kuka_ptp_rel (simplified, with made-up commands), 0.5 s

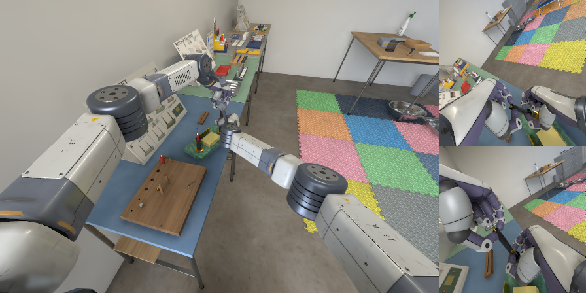R joints 69 -11 -86 35 0 -36 156, 798 153 871, 57 70 -44, 77 -64 0, 0, tips 17 35 106, 19 55 108, 7 45 62, -10 43 56, -22 42 51. L joints 91 14 -92 32 103 -55 -20, 794 147 938, 0 2 -100, -83 56 1, 5, tips 19 -31 106, 18 -59 109, 7 -44 66, -9 -40 58, -21 -40 53. Torso joints 632. Head 12 44. Camera 130 17 1348, 71 15 -69, 20 -98 0

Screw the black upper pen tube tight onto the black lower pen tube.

R: PTP_REL {A1 0.02, A2 0.05, A3 0.02, A4 0.08, A5 0.05, A6 -0.04, A7 -0.04}
R: GRIP(0.0)
L: PTP_REL {A1 8.10, A2 -0.11, A3 -21.09, A4 14.57, A5 -16.83, A6 2.93, A7 62.32}
L: GRIP(6.9)
L: SET_thumb({thumb_x -1.7, thumb_y -3.4, thumb_z 0.2})
L: SET_index({index_x -0.3, index_y 1.3, index_z -0.9})
L: SET_middle({middle_x -1.0, middle_y 0.2, middle_z 7.1})
L: SET_ring({ring_x 0.0, ring_y -0.2, ring_z 8.2})
L: SET_little({little_x -0.5, little_y 1.1, little_z 6.3})
